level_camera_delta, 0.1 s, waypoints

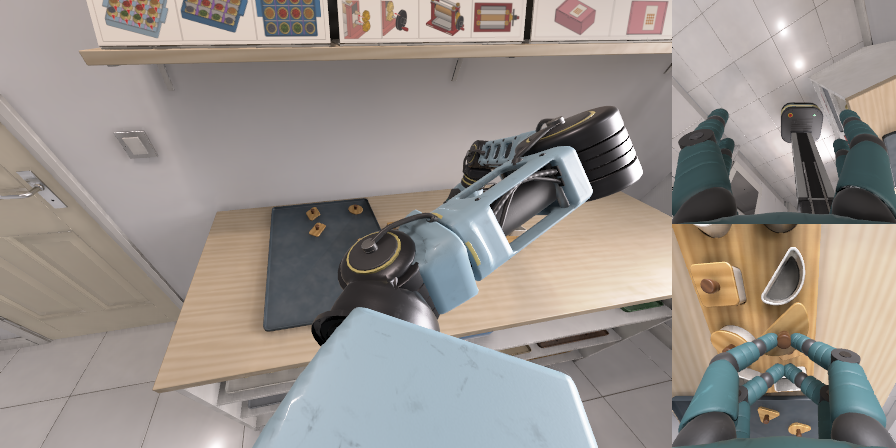R 372 467 528, -1 100 0, 17 0 -99, 10, tips 19 -13 130, 19 13 131, -19 6 128, -19 -6 128. L -529 266 -97, 0 100 0, 34 0 94, 112, tips 19 66 131, 19 -66 131, -19 -66 131, -19 66 131. Base. Head -70 42. Camera 578, 0 67 74, 100 0 0

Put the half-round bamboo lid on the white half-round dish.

R542504498501483499490t500509496i500485494m500492496r500508497 L500500500500500500500 B499500500 E504500
